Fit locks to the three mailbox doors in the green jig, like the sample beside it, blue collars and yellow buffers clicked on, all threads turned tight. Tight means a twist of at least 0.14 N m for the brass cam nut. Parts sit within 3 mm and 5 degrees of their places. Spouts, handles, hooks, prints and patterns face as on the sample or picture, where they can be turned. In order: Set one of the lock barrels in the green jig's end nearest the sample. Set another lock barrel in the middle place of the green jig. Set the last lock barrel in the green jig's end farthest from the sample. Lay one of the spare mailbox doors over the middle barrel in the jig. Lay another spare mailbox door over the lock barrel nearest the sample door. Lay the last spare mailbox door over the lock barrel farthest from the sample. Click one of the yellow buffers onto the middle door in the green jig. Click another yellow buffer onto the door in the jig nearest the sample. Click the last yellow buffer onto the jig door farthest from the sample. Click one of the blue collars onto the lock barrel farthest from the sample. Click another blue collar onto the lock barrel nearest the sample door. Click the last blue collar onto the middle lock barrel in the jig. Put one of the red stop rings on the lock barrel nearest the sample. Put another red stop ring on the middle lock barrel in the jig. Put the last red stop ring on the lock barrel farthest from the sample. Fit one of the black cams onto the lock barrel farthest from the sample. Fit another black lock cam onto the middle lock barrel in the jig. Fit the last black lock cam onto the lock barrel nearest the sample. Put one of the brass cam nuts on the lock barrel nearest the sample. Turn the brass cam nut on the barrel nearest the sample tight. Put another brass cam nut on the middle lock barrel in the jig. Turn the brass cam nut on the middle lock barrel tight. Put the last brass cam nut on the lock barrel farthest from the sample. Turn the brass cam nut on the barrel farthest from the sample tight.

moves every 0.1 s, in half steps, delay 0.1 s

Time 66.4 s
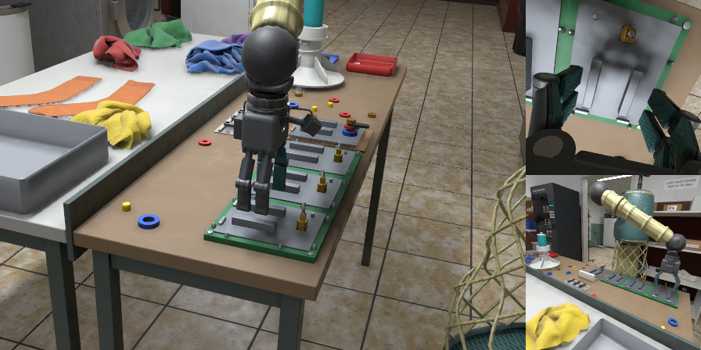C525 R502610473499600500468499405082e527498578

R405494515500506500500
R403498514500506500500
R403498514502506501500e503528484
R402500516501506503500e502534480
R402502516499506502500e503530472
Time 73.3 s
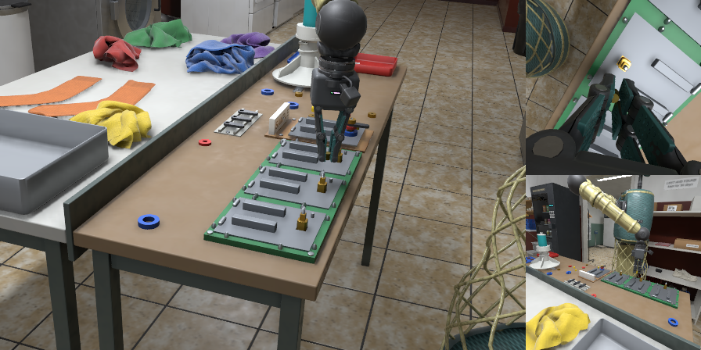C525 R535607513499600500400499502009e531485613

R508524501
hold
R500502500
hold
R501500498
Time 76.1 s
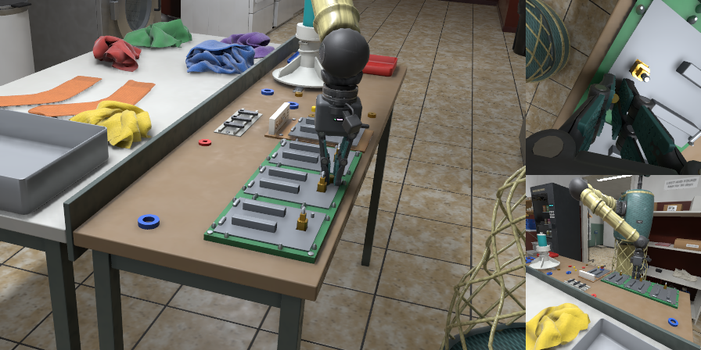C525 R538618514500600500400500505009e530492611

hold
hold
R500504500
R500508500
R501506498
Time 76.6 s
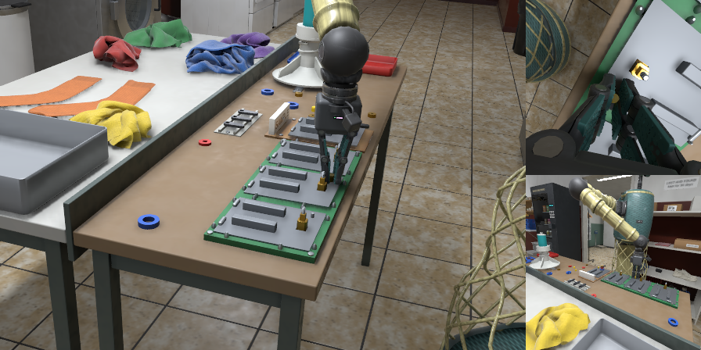C525 R538618514500600500400500505009e530492611

hold
R502500501
hold
hold
hold
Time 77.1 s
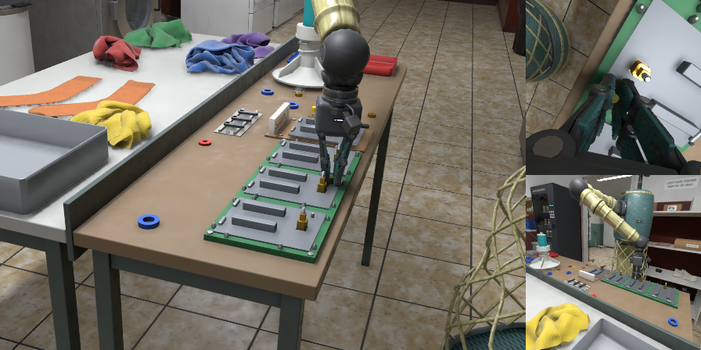C525 R538619514500600500400500505009e530492611

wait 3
R500502500500502500510
R500502500500502500506
hold
hold
R502492501
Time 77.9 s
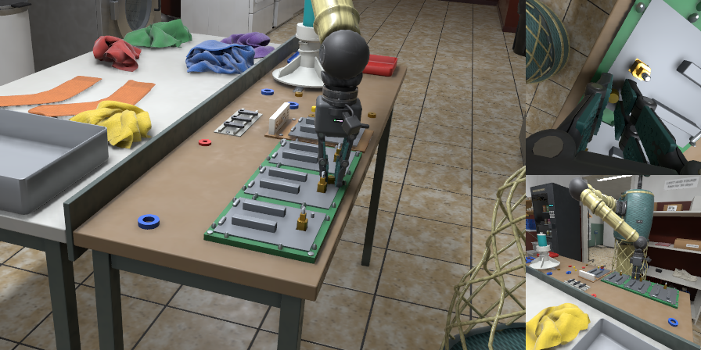C525 R538619514500600500400500506015e530492611

R502480501
R501462511500504500500e506480519
R501442528500514500500e514466549
R505442556500524500500e522466573
R509460583500532500500e531476592
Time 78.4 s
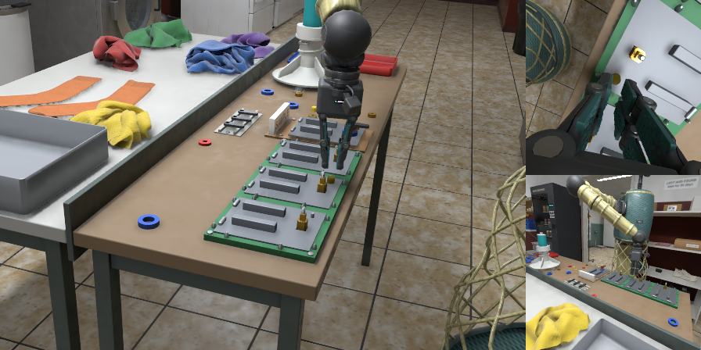C525 R538609518500600499401500513015e532487616

R512482599501538498500e538492603
R512492605501538498500e545498607
R512500605503536499500e549506607
R512500605502538501500
R511500607502538501500
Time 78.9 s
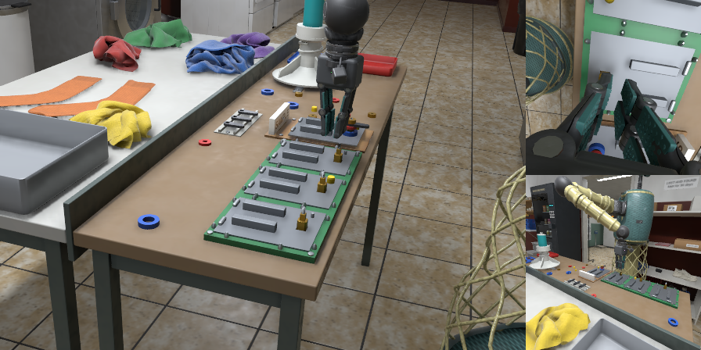C525 R541606546500600500411500546015e543485645

R511498607502538501500e572510608
R511500607501538498500e581518607
R512500605501538498500e586516602
R512500605502538501500e594520598
R510500604502536501500e604528595
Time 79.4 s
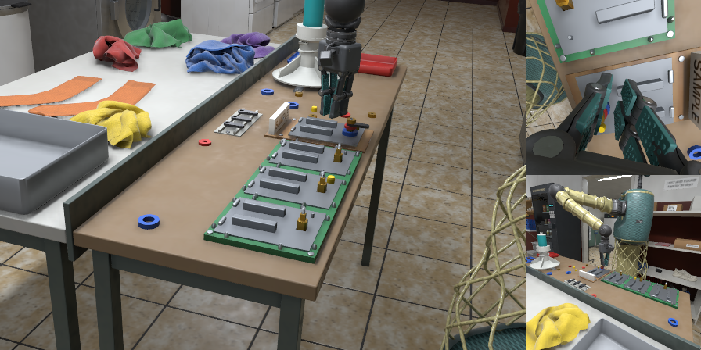C525 R544606576500600499434501575015e564488675

R512500605502536501500
R512498605502538501500
R510498604503538499500
R510500604503538499500
R510500604502538501500
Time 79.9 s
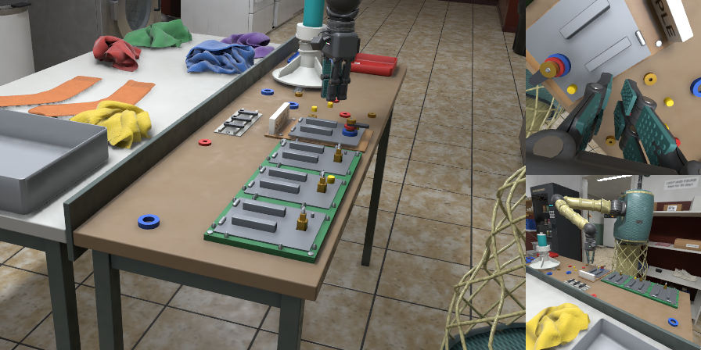C525 R547606605500600499464501593015e596497699

R510500604502538501500e631550549
R511500602502536501500e621544535
R508504597502534501500e608538525
R506510584503528499500e585534515
R504516564502520501500e558520509
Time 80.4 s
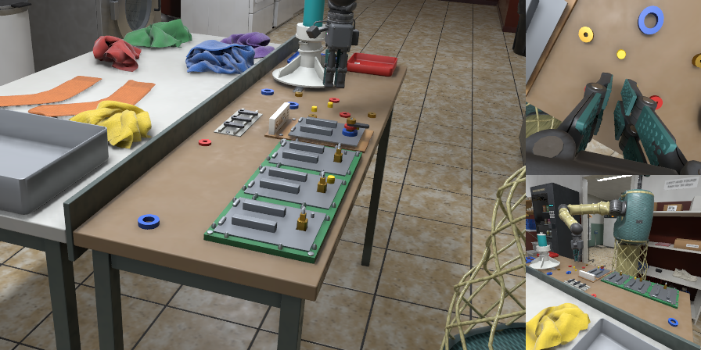C525 R551607633500600499498501600015e631510711

R503522543502512501500e530508504
R503522522
R499512508
hold
hold
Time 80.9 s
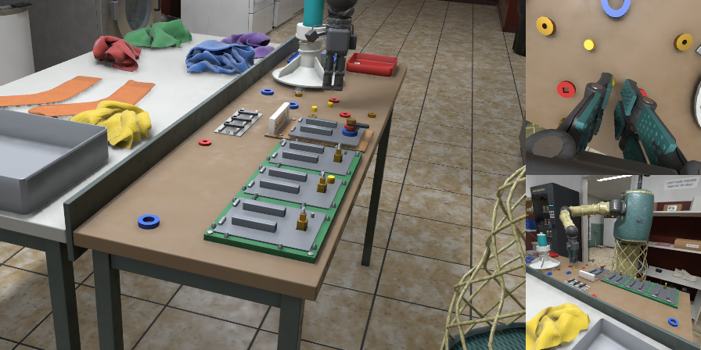C525 R551611642500600500505500600015e639513712

hold
hold
R499500497
R497498497
hold
hold
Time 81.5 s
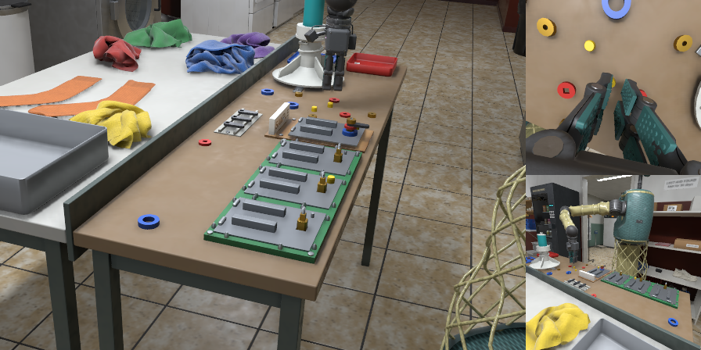C525 R551611641500600500505500600015e639513712

hold
R501512496500500500513
R502526492
R500540494
R501546498
R502538501
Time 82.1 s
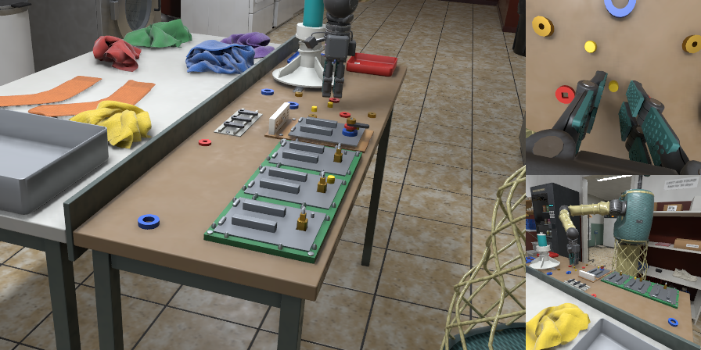C525 R551617640500600500505500600028e635512712

R503524499
R501510498
R501502498
hold
R501498498
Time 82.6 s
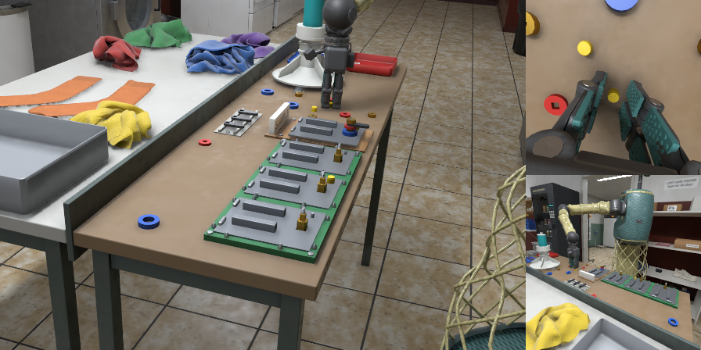C525 R551623640500600500505500600028e631510711

R501498498500500500472
hold
R500500500
hold
R502498501
R502488501
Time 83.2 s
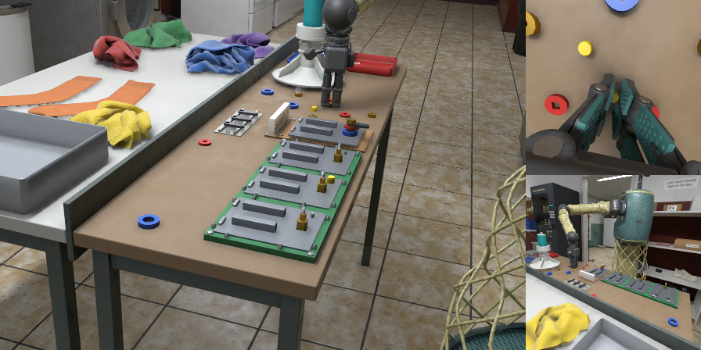C525 R551623640500600500505500600009e631510711

R501474498
R499450489
R499432479
R500432454
R498444428
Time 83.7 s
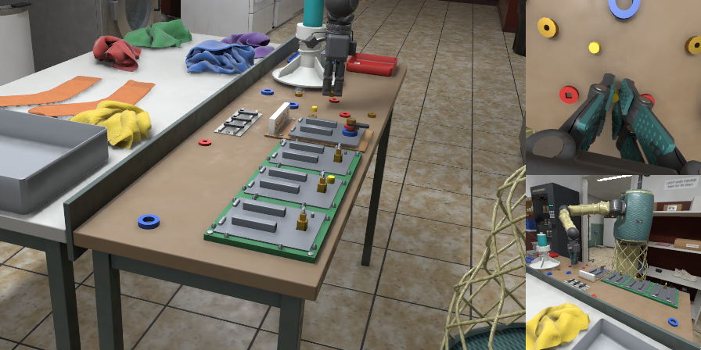C525 R551613638500600500505500600009e636512712

R496466408
R499486401
R500496399
R500498399
R500500399
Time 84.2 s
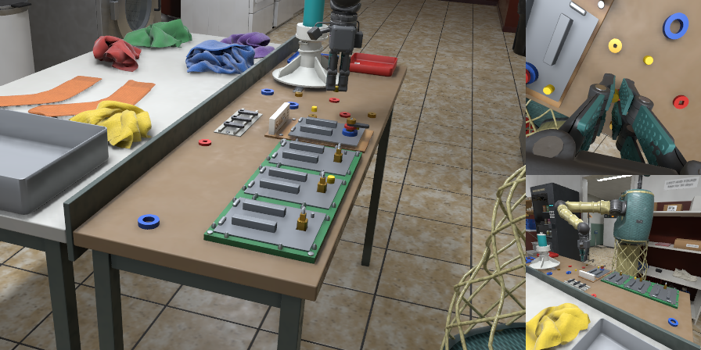C525 R550605614500600501505499600009e613503707

R500500397
R498500396
R498498396
R500500397e393476416
R500500397e400482413
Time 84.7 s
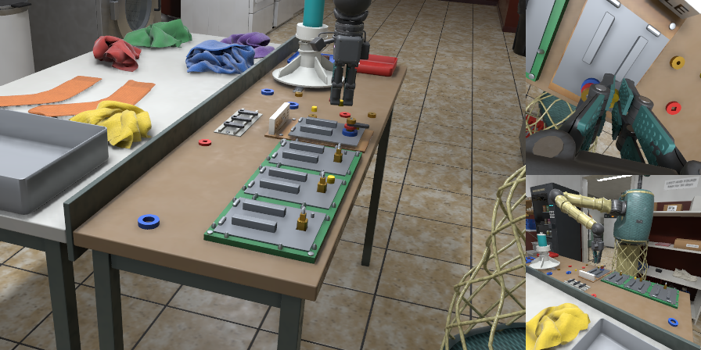C525 R550605586500600501505499600009e579490688

R498500398e405486404
R497502400e415490407
R500512405e424502405
R500520416e436510414
R498530441
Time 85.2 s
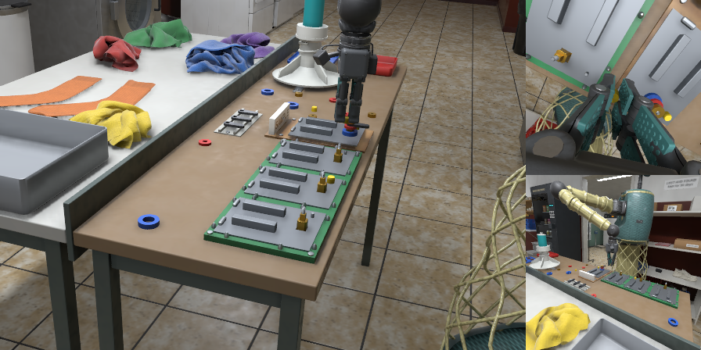C525 R550606559500600501505499600009e553487662

R499536464
R501530484
R500520494
hold
R500502500
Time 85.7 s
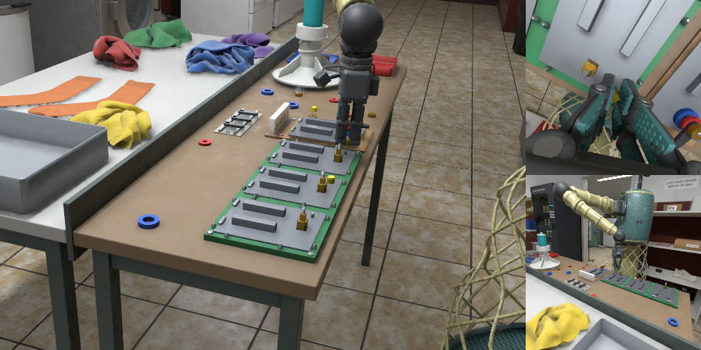C525 R549614550500600500505500600009e545491650

hold
R501500503
hold
R499508502
R499516502
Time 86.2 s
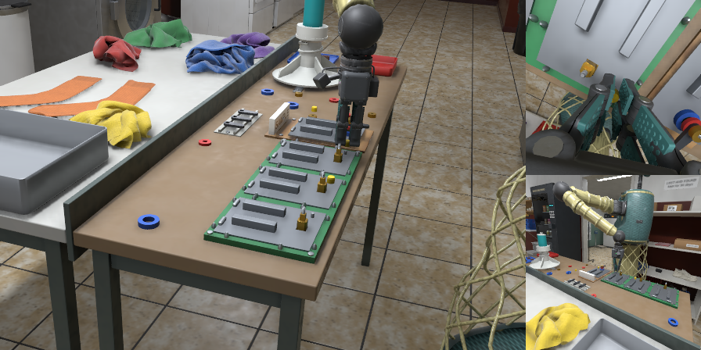C525 R549614550500600500505500600009e545491650

R500518500
R500516500
R500514500
R500512500
R501508498
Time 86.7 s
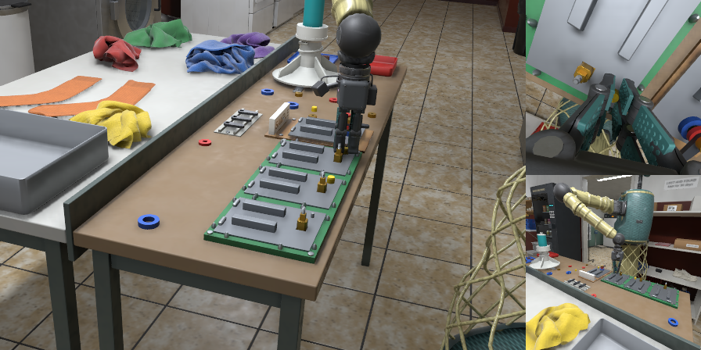C525 R549619550500600500505500600009e544493649

hold
hold
R501512498
R501518498
R501522498
R501524498e499522497
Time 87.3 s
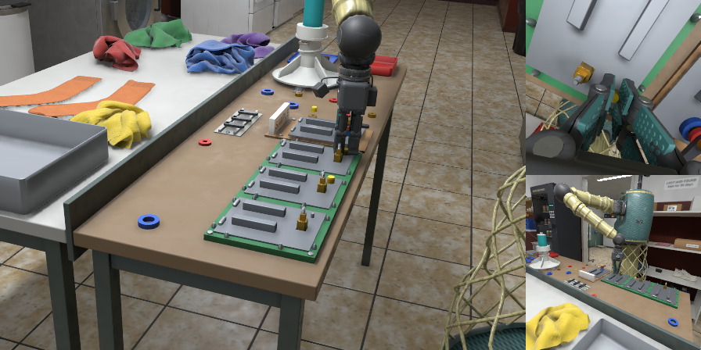C525 R549619550500600500505500600009e544493648

Re499520497
hold
R501512498
R501502498
R501494498
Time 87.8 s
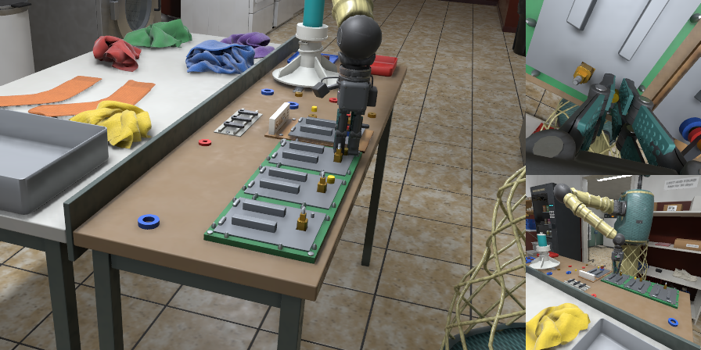C525 R549619550499600500505500600009e544494649

R500490500
R502490501
hold
hold
hold
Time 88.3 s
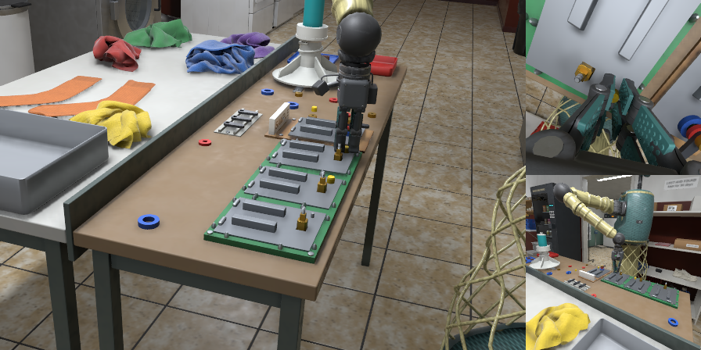C525 R549618550500600500505500600009e544493649

R500504500
R500508500
hold
hold
R501500498
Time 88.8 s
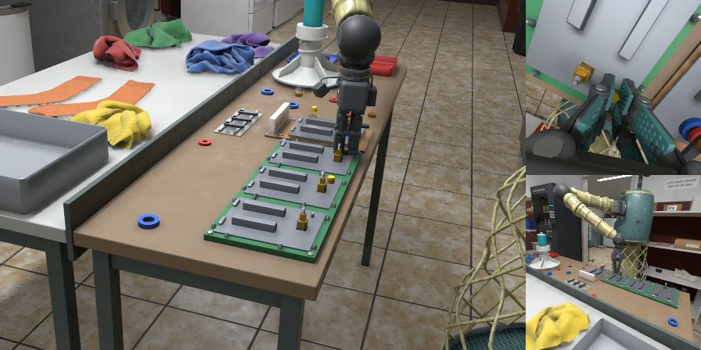C525 R549619550500600500505500600009e544494649

hold
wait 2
R501500498500500500510
R501500498500500500506
hold
R502500501
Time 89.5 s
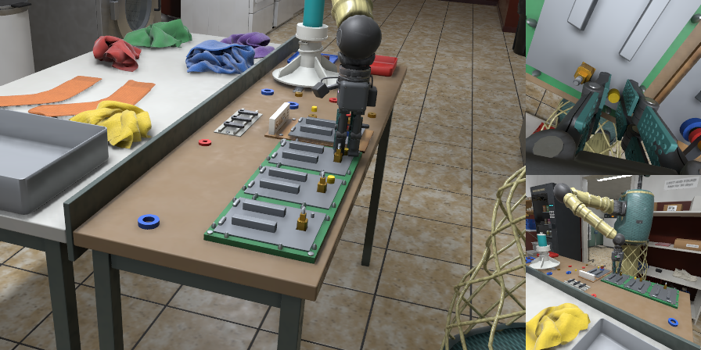C525 R549619550500600500505500600016e544494649

R501492503
R500480500
R499462510e515482524
R496444530e532472549
R494442557e552472574
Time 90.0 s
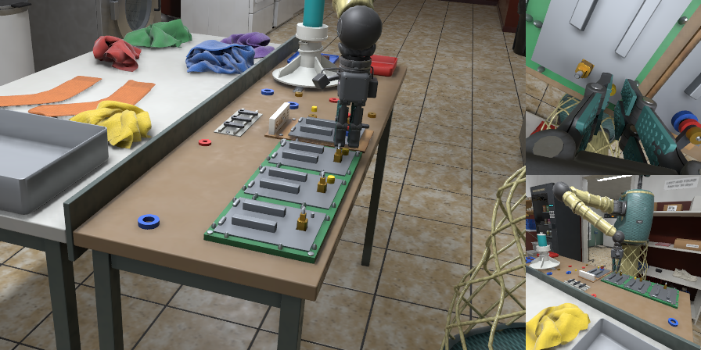C525 R549613552500600500505500600015e546491651

R490460583e569484592
R487480599e580498596
R487494603e586506596
R487498605e592514591
R486500607e596516586
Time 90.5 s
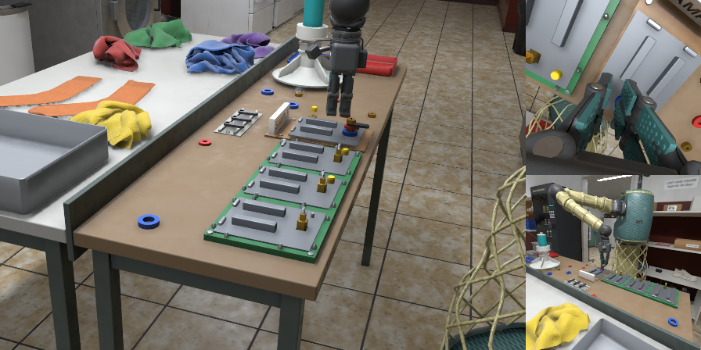C525 R546605577500600499505501600015e565488676

R488500608e603526582
R488500606
R487500605
R486500607
R487502603
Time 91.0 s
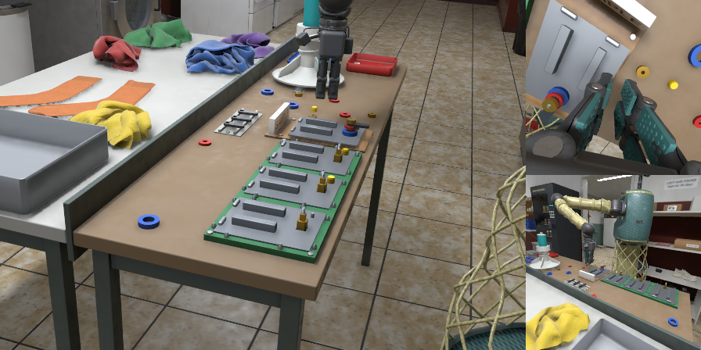C525 R542605606500600499505501600015e595496699

R489506597
R489512585
R491518566
R492520544
R495520522
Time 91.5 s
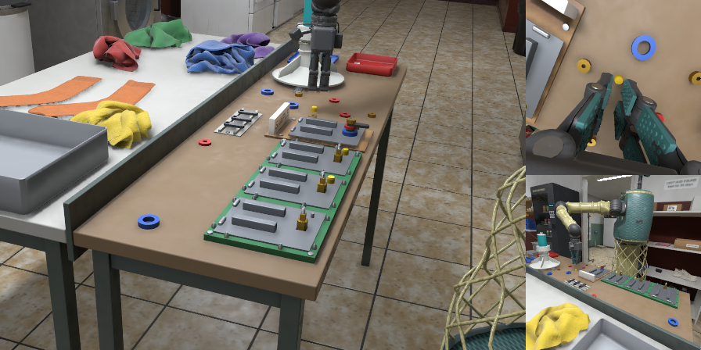C525 R540609629500600499505501600015e618506708

R500514506
hold
R500500500
hold
hold
R500512494500500500513
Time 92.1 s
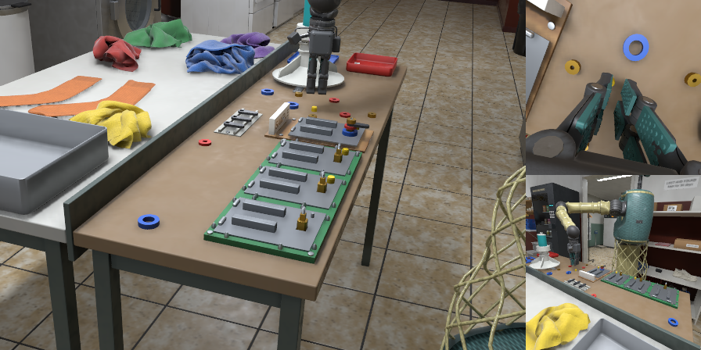C525 R539611631500600500505500600015e619506708

R499526491
R498540493
R499546496
R501538498
R503522499
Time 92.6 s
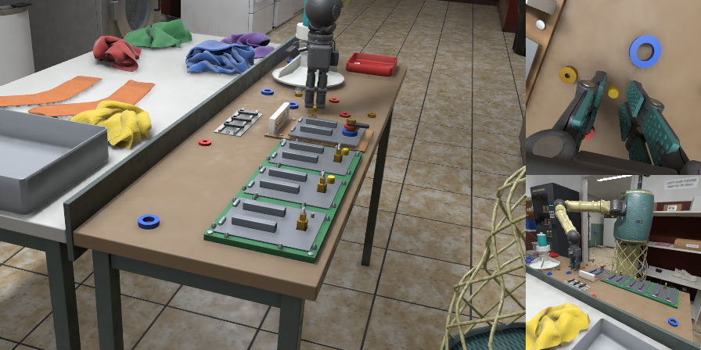C525 R539621630500600500505500600028e611503706

R503508499
R501502498
hold
hold
R501498498500500500472
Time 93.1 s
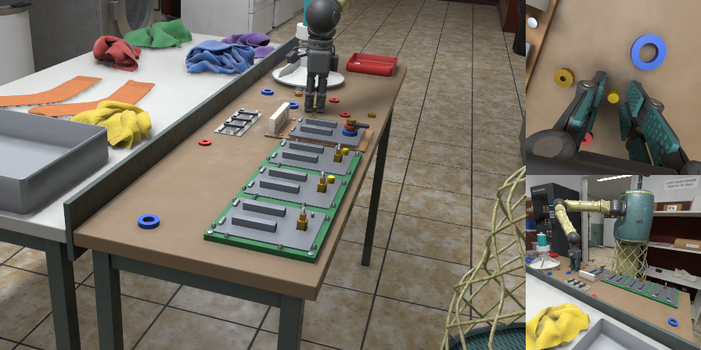C525 R539623630500600500505500600028e609502705

hold
hold
hold
R500498500
R500486500
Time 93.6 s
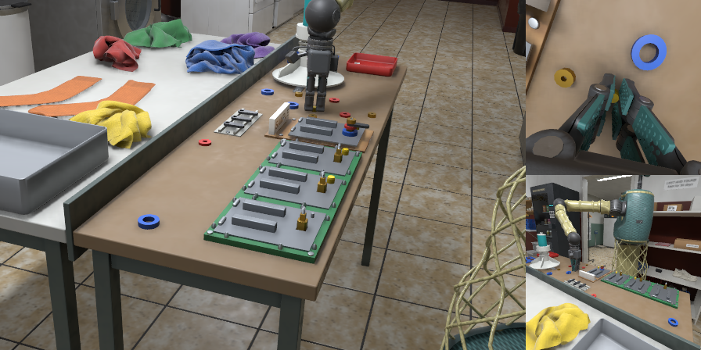C525 R539623630500600500505500600009e609502705

R501472498
R501448490
R499430479
R497430451502502501500
R493444424
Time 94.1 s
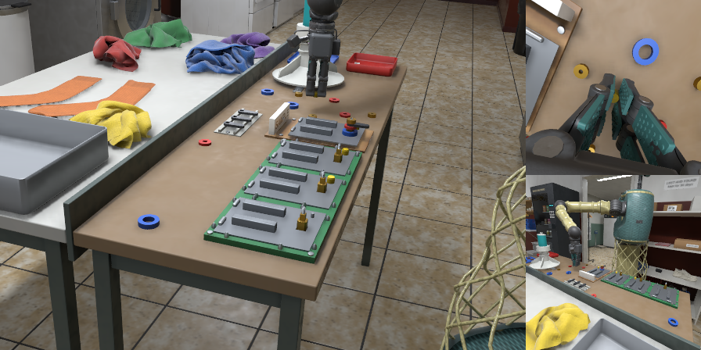C525 R539610627499600499505501600009e614505707

R491466405501502498500
R492486396
R493496394e386452437
R493500394500502500500e392466433
R493502394e394468425
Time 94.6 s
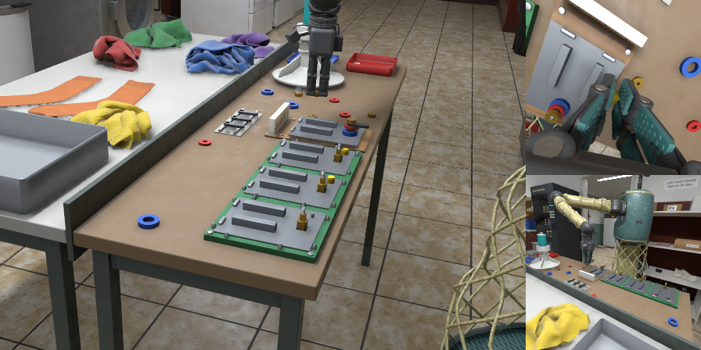C525 R537604600500600501507499600009e590492696

R492500396498502499500e402468421
R491500394e406476414
R491500394e412484410
R493498394e419488408
R492498396497502501500e428490411
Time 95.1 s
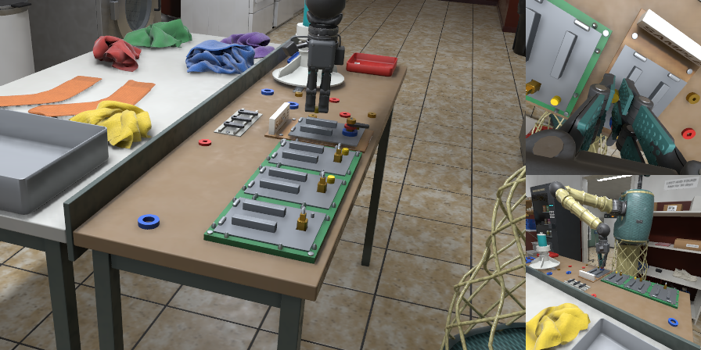C525 R534604571500600501508499600009e562485672

R492500396e433492409
R493500394500502500500e435496403
R493500394500502500500e441498403
R491500398e450500408
R493498399498502499500e457506408
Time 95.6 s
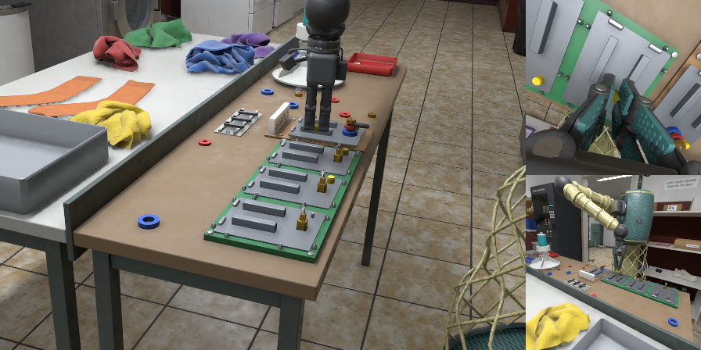C525 R531604542500600501510499599009e543483645

R492500396e460508405
R490500396499502502500e464506404
R492500396499502502500e469506403
R494500397e473508403
R492498396e478508406
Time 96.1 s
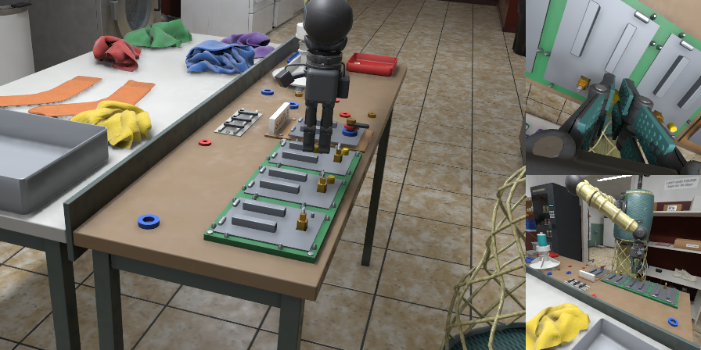C525 R529604513500600501512499599009e532485618

R492500396498502499500e482514406
R492502396e486516407
R492510403499502502500e490516408
R495520414e493526418
R495530437
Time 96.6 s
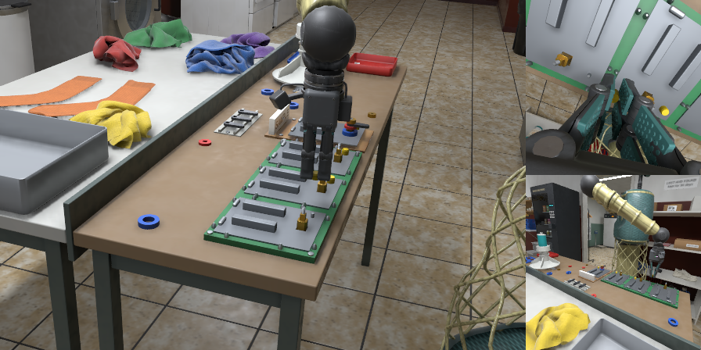C525 R527606486500600501514499599009e528488592

R496536461
R500534481
R500522494
hold
R500502500
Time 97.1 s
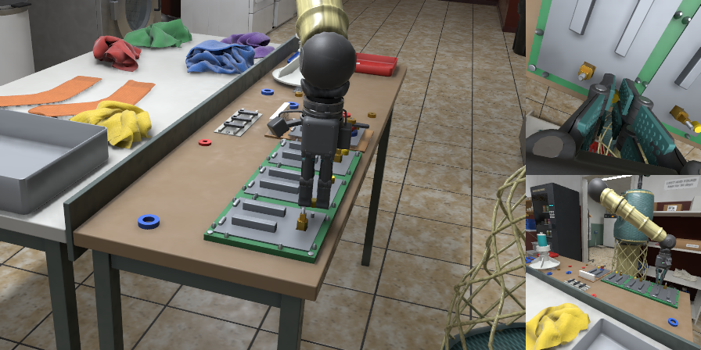C525 R526613478500600500514500599009e527494580

hold
R501500503
R501502503
R499508502
R500516500e497518501
R500520500e497518501
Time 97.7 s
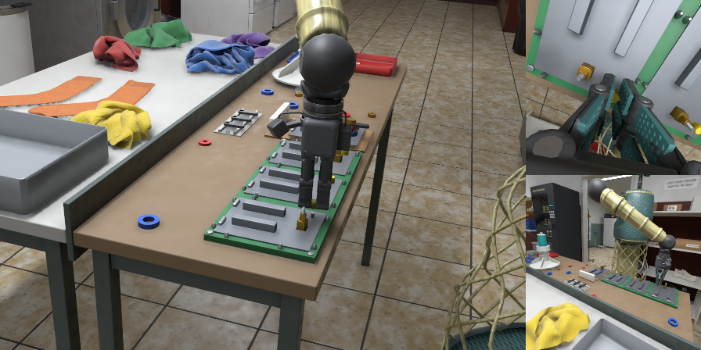C525 R526614478500600500514500599009e527495580

R500518500
R501514498
R500512500
hold
hold
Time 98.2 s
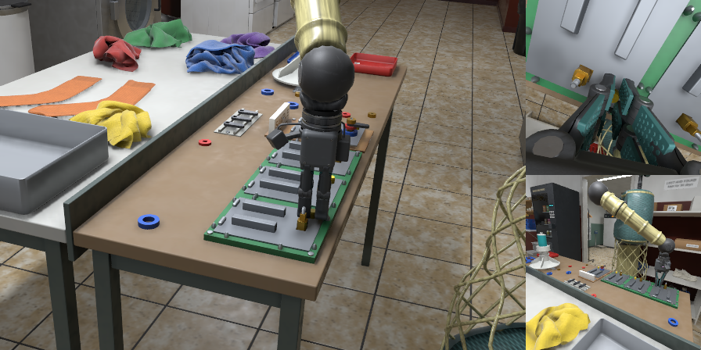C525 R526618478500600500514500599009e527498579

R500512500
R500518500
R500524500
R500526500
R501526498
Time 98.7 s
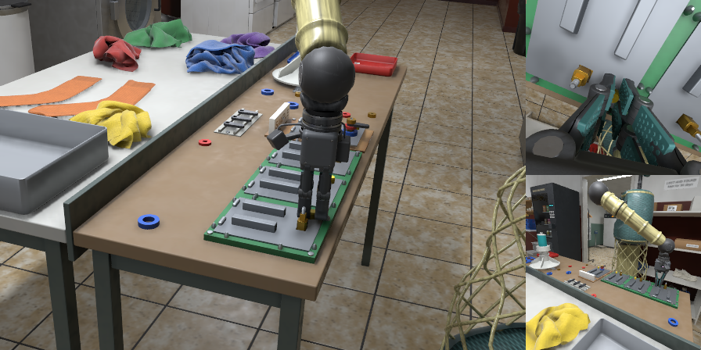C525 R526619478500600500514500599009e527498579

R501524498
R501514498
R501502498e498506508
R501496498e499502508
R500490500
hold
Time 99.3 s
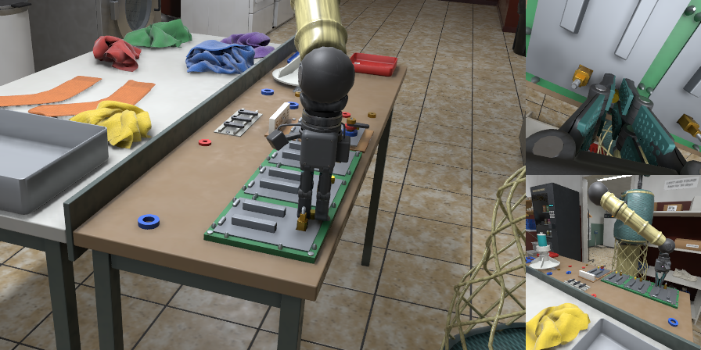C525 R526619478500600500514500599009e527498580

R499494502
hold
R500498500
hold
R500504500
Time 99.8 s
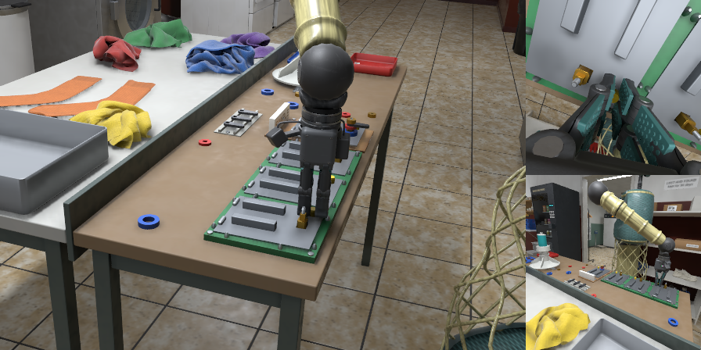C525 R526618478500600500514500599009e527498580

R500508500
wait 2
R500500500
hold
R500500500500500500510
R500500500500500500506
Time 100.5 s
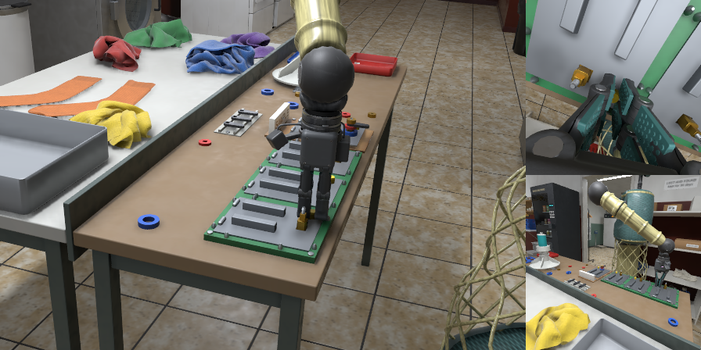C525 R526619478500600500514500599009e527498580

hold
hold
R503498499
R500486500
R496472499
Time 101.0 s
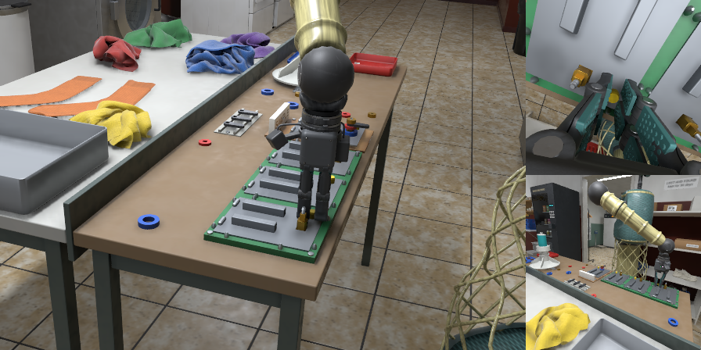C525 R526619478500600500514500599015e527498580

R480452498e500476513
R459440495e500476513
R431450492e500486506
R407472488e501496492
R396490489e500514487
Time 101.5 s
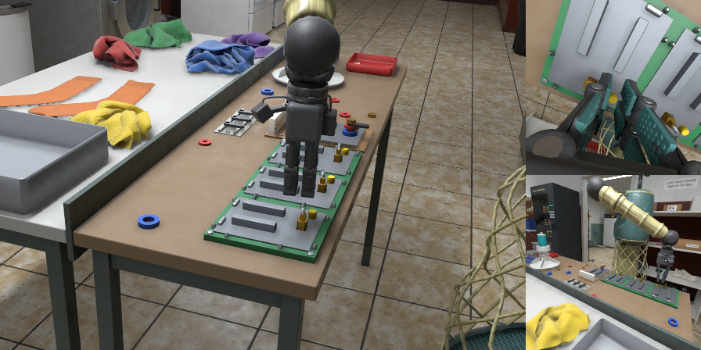C525 R517606477500600500514500599015e527493582

R392496488e500522481
R392498490e501520473
R394500488e500524466
R394500488e502528461
R395502487e505530453
